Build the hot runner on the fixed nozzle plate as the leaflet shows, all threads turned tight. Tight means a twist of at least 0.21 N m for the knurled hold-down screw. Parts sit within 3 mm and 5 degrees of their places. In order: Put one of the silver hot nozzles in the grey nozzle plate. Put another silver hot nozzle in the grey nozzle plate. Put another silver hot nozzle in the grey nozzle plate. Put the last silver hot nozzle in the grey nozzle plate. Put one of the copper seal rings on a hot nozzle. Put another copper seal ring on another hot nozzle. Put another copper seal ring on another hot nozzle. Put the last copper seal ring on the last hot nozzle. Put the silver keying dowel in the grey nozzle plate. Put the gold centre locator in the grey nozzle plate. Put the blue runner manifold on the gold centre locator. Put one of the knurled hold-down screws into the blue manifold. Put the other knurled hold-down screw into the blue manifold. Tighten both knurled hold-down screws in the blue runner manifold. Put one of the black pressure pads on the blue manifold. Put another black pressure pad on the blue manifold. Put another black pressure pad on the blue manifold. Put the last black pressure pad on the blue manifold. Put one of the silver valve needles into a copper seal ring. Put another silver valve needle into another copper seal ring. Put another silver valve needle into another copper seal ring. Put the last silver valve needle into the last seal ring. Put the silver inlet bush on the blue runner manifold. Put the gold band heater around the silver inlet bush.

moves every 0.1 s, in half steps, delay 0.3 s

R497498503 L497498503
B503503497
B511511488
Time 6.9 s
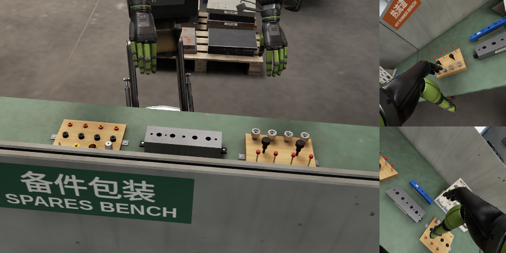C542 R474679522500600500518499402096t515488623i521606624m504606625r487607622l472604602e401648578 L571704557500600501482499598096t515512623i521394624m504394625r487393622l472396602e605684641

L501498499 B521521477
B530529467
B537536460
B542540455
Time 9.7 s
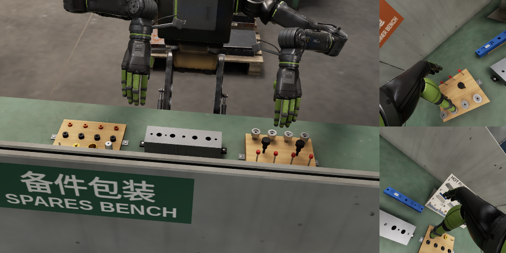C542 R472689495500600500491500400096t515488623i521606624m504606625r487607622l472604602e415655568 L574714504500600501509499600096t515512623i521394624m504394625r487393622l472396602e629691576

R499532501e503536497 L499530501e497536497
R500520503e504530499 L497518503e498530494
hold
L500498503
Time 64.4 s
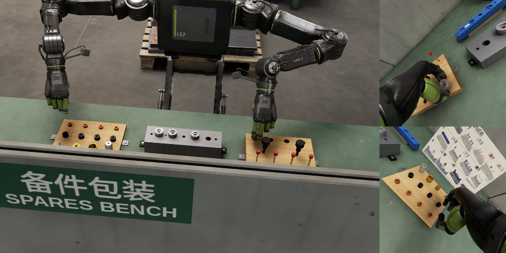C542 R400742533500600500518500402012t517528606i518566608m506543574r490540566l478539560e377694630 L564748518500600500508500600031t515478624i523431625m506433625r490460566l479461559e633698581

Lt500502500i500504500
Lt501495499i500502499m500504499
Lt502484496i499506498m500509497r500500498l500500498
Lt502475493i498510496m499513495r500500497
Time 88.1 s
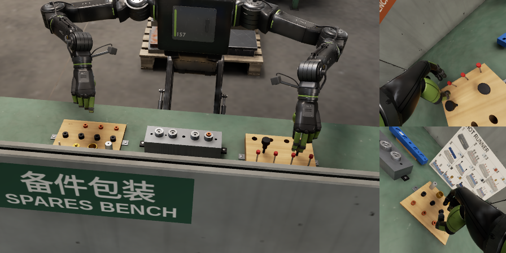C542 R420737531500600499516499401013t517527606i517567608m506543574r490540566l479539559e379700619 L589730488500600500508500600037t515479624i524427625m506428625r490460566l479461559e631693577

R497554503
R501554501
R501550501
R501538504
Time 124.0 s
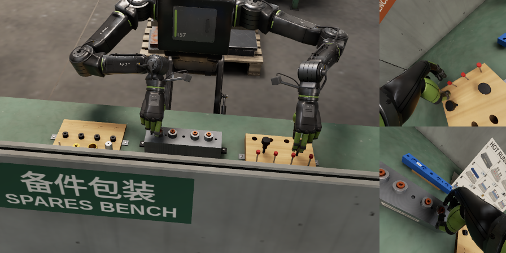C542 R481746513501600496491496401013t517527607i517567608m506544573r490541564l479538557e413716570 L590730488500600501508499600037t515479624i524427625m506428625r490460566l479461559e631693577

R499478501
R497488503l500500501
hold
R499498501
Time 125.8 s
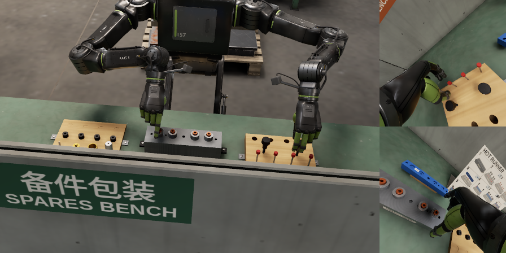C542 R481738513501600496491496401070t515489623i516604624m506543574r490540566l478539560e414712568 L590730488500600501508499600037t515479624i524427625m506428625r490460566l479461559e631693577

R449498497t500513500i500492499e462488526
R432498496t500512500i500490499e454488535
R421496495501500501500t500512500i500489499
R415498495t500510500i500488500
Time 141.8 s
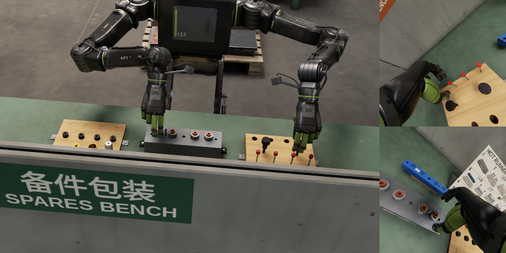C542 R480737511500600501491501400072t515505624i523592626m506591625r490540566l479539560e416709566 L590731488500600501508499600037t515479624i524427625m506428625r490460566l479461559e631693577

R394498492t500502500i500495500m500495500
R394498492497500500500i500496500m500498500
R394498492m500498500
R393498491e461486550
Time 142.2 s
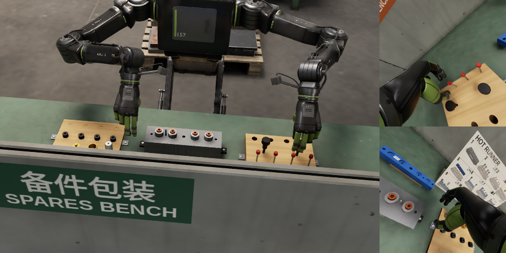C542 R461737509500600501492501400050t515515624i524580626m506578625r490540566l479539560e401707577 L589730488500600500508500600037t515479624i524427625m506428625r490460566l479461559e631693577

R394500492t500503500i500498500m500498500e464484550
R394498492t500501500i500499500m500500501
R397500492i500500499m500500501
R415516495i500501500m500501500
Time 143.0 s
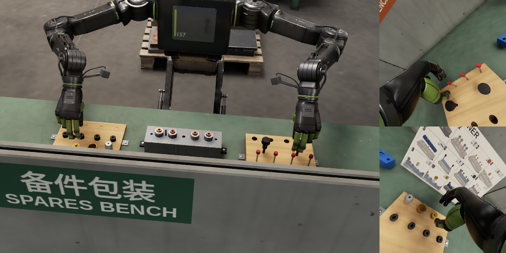C542 R414740504500600500492500400044t515518624i524576625m506576626r490540566l479539560e386704597 L589730488500600501508499600037t515479624i524427625m506428625r490460566l479461559e631693577

R503524503
R501510501
hold
hold
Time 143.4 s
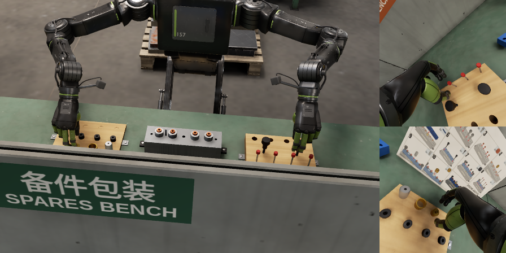C542 R412749504500600500492500400044t515518624i524576626m506576625r490540566l479539560e385707600 L589730488500600501508499600037t515479624i524427625m506428625r490460566l479461559e631693577

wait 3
R503496503
hold
R501498501
hold
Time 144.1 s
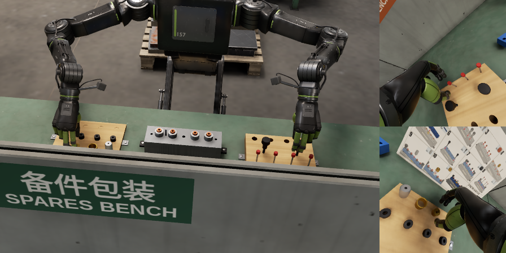C542 R412750504500600499492499400044t515518624i524576626m506576625r490540566l479539560e386708600 L589730488500600501508499600037t515479624i524427625m506428625r490460566l479461559e631693577

hold
R501506501t500504500i500496500m500496500
R500512500t500505500i500494500m500495500
R499520501t500505500m500495500
R500522503t500504500i500494500m500495500
R500522503t500504500i500494500m500495500
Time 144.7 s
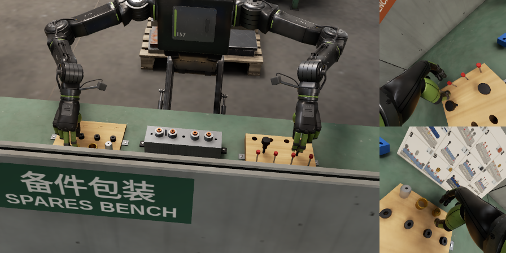C542 R412751504500600499492499400043t515518624i524576626m506576625r490540566l479539560e386708600 L589730488500600501508499600037t515479624i524427625m506428625r490460566l479461559e631693577

R501516501t500504500i500494500m500495500
R501508501t500504500i500494500m500495500
Rt500504500i500494500m500495500
Rt500505500i500494500m500495500
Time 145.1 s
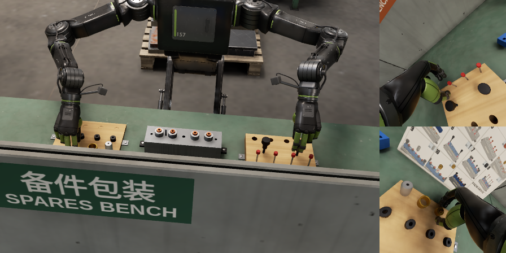C542 R412756504500600499492499400030t515524624i524568626m506569625r490540566l479539560e386710600 L589730488500600501508499600037t515479624i524427625m506428625r490460566l479461559e631693577

Rt500505500i500494500m500495500
Rt500501500i500498500m500499500
Rt500506498i499496498m500497498l500500499
Rt501512496i498494497m500495497r500500497l500500497
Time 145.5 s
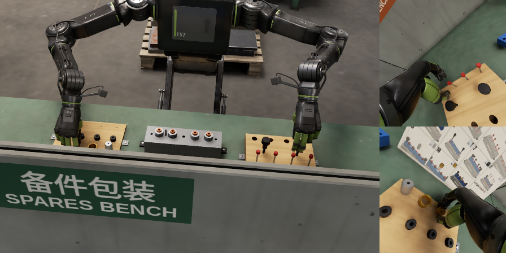C542 R412757504500600499492499400020t515528625i524562626m506563626r490540566l479539560e386710600 L589730488500600501508499600037t515479624i524427625m506428625r490460566l479461559e631693577

Rt501515496i498492497m500493497
R500496503r500500497l501500497
R500486503t501514496r500500497l501501498
R499470501i499491497m500493497l501501498
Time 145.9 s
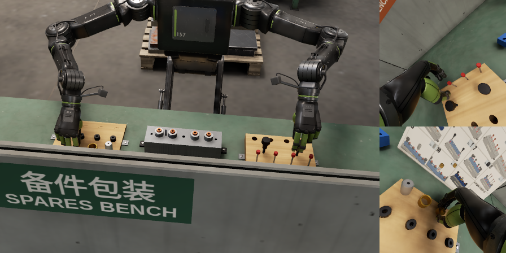C542 R412757504500600499492499400017t515529624i524560626m506562625r490540565l479539559e386710600 L589730488500600501508499600037t515479624i524427625m506428625r490460566l479461559e631693577

R499450501r500500497l500501498
R501434501
R504426502r500501497l500500498e499474490
R513426502e501470486
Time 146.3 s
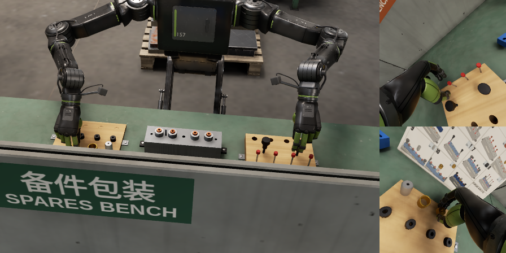C542 R412755504500600499492499400016t515530624i524560626m506563625r490540561l479540555e386710600 L589730488500600501508499600037t515479624i524427625m506428625r490460566l479461559e631693577

R538438504t502514496i498493498r500501498l500501498e505482482
R568454507
R590476508r499501498
R601490509
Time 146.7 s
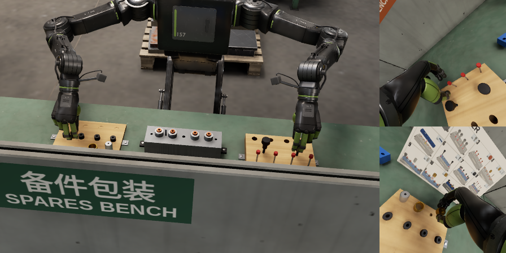C542 R413740504500600499492499400016t515530624i525560625m507562625r490541558l479540553e385704598 L589730488500600501508499600037t515479624i524427625m506428625r490460566l479461559e631693577

R604498509
R604498509
R603498511
R603496511e549502444
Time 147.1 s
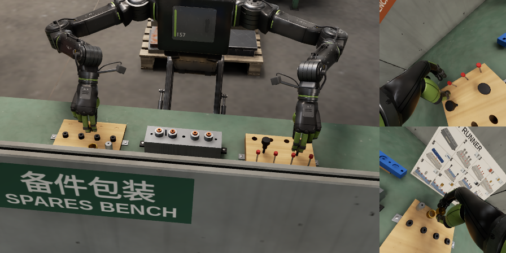C542 R431734505500600499492499400016t515530624i524560626m507562625r490542556l478541552e390704591 L589730488500600501508499600037t515479624i524427625m506428625r490460566l479461559e631693577

R603498511e553498442
R604498509
R601498509
R601496509
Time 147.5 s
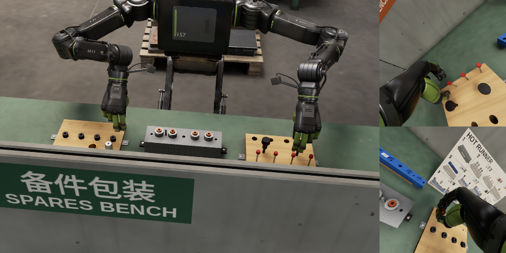C542 R451734507500600499492499400016t515530624i524560626m507562625r490542556l478542552e399706579 L589730488500600501508499600037t515479624i524427625m506428625r490460566l479461559e631693577

R603498511
R603498511
R599498509e583494458
R590502508e577492467
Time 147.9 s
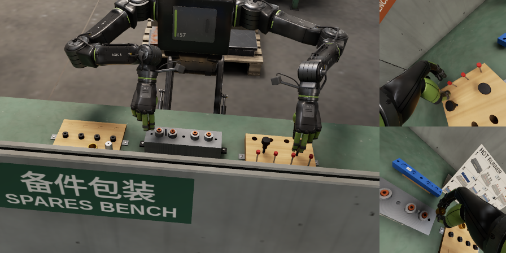C542 R474734508500600499492499400016t515530624i524560626m507562625r490542556l478542552e413707567 L590730488500600501508499600037t515479624i524427625m506428625r490460566l479461559e631693577

R560522508t503514496i498492497r500501499l500500499
R527538506500500500500
R504534504
R499520501
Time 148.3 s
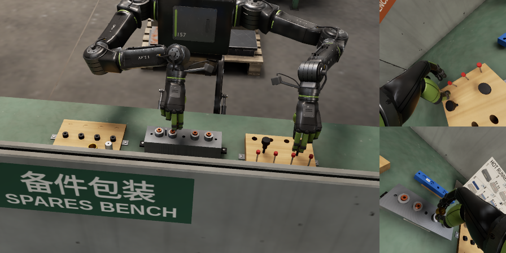C542 R499734510500600499492499400016t515530624i524560626m507562625r490542556l478542552e430706558 L590730488500600501508499600037t515479624i524427625m506428625r490460566l479461559e631693577

R499508501
hold
hold
hold
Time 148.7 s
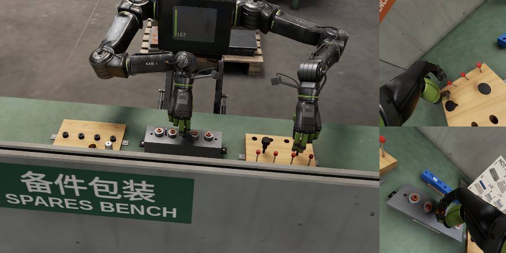C542 R503741511499600500491500400016t516530624i524560625m507562625r490543555l478542551e433710558 L589730488500600501508499600037t515479624i524427625m506428625r490460566l479461559e631693577

hold
hold
R496498501
R494498502
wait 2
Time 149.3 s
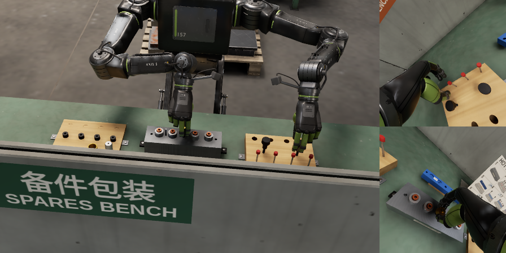C542 R503742511499600500492500400016t516530624i524560625m507562625r490543555l478542551e433710558 L590730488500600501508499600037t515479624i524427625m506428625r490460566l479461559e631693577

hold
Ri499493498l501499502
hold
hold
Rl501499501
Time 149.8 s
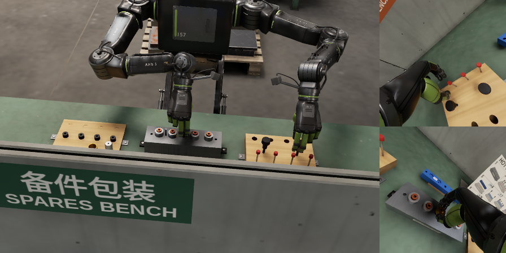C542 R502742511499600500492500400016t516530624i524560625m507562625r490543555l478542551e432710558 L590730488500600501508499600037t515479624i524427625m506428625r490460566l479461559e631693577

hold
Rm499494498l501499501
hold
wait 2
R498504504
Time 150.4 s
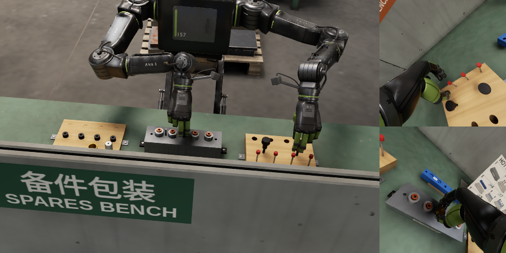C542 R502742511499600500492500400016t516530624i525560626m507562625r490543556l479540552e432710558 L590730488500600501508499600037t515479624i524427625m506428625r490460566l479461559e631693577

R498508504500500497500
R498508504
R499504501501500499500
hold
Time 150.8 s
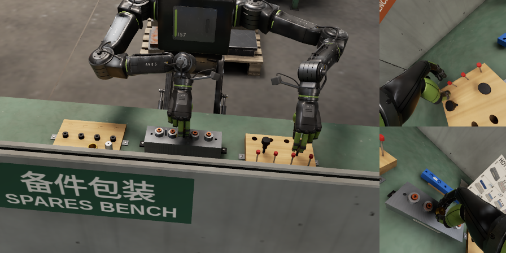C542 R503742511499600500492500400016t516530624i525560626m506562625r490543556l479539553e432710558 L590730488500600501508499600037t515479624i524427625m506428625r490460566l479461559e631693577

R499500501
R498502504
R498502504
R499500501
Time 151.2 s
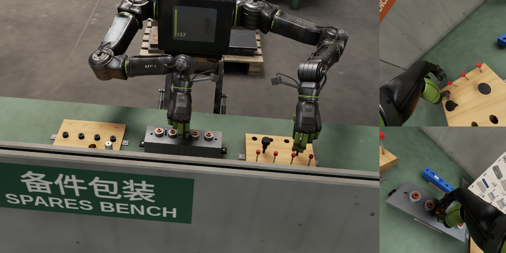C542 R503744511501600501492501400016t516530624i525560626m506562625r490543556l479539553e432712559 L590730488500600501508499600037t515479624i524427625m506428625r490460566l479461559e631693577

hold
hold
hold
R497500503
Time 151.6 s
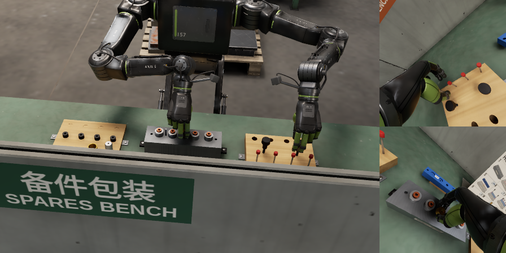C542 R503745511501600501492501400016t516530624i525560626m506562625r490543556l479539553e432712559 L590730488500600501508499600037t515479624i524427625m506428625r490460566l479461559e631693577

R497502503
R499502501
R499502501
hold
hold
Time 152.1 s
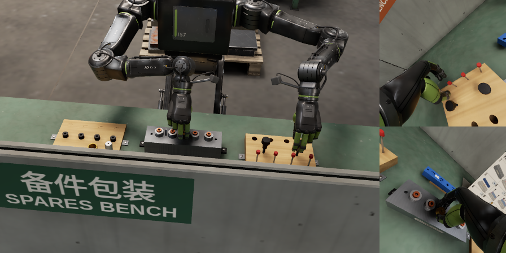C542 R503746511501600501492501400016t516530624i525560626m506562625r490543556l479539553e432712559 L590730488500600501508499600037t515479624i524427625m506428625r490460566l479461559e631693577

hold
Rt501507498i499496499m500497499 L490498501499500501500t500512500i500488500m500487500
Rt499500500i500499500m500499500 L477498499500500503500t500514500i500486500m500486500
Rt500498500i500502500m500502500 L458498495501500504500
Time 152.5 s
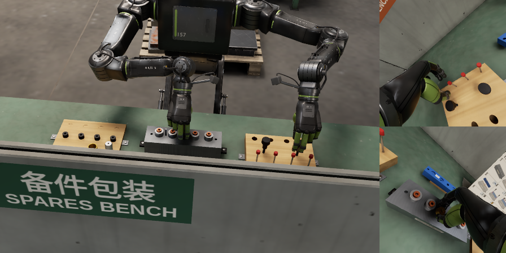C542 R503746511501600501492501400016t516530624i525560626m506562625r490543556l479539553e432713559 L590730488500600501508499600037t515479624i524427625m506428625r490460566l479461559e631693577

Rt500496500i500504500m500504500 L440498492500500506500
Rt500490500i501514500m500511500r500499502l500500502 L423500488499500508500i500499500
R499496501t500478500i499524500m500522500r500498506l500499502 L413500486501500510500
R500486503t500482500i499522499m500520500r500498506l500500505e501498499 L410500486501500510500e460500458
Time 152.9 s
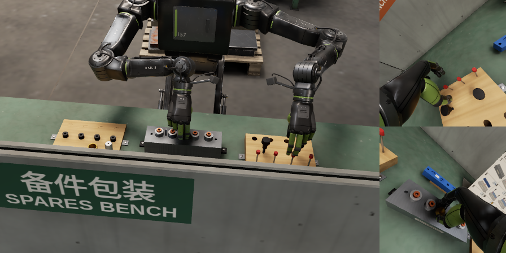C542 R503746511501600501492501400020t516528624i525561626m506563625r490543556l479539553e432713559 L583731486497600501508500600063t515492624i524414625m506415625r490460566l479461559e629693574

R499474501i499513499r500497504e502484496 L410502486501500510500e460498458
R493456495499500499500t499496500r500500505 L410500486501500510500
R484446485l501500502 L409500487501500510500
R463462461499500490500r500501503 L410502486499500511500
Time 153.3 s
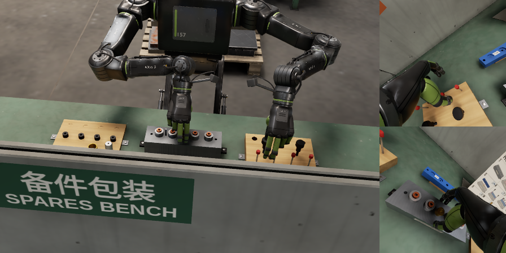C542 R503744511501600501492501400061t516509625i524585626m506584626r490540561l478539556e432712559 L564731483490600501508499600064t515493624i524414625m506414625r490460566l479461559e622694566

R443484438498500483500 L410502486499500511500
R432496426498500483500r500500501 L407500486499500508500
R430498423497500481500 L410502486499500508500e442502468
R431498422497500481500 L424516490499500508500e452504476
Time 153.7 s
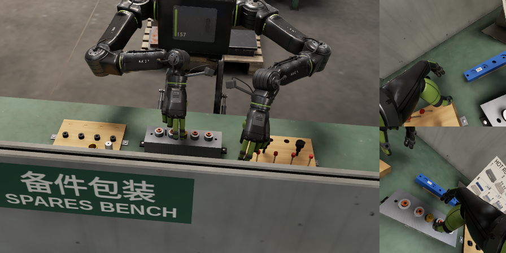C542 R499736506504600500492500400065t515507625i524586625m506587625r490540565l479539559e429708559 L547732480483599502508499600064t515493624i524414625m506414625r490460566l479461559e611695557

R435502427497500481500e480502510 L440528492499500508500
R446514439497500484500 L465540496
R459528454498502489500 L486544499
R479542476 L499546501
